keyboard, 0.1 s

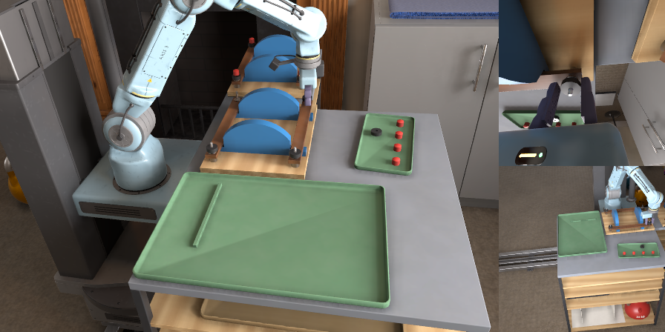R 124 595 1168, 0 100 0, 8 0 100, 34. Base. Camera 654, -4 58 82, 100 6 0

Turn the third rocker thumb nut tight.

> a3 s1 q12
